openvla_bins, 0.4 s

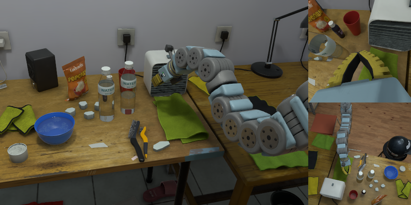R 9 -80 1179, -50 31 81, 74 -33 59, 0. Base. Camera 1471, 7 -83 -56

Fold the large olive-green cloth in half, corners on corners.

129 179 93 129 132 131 0 128 128 128
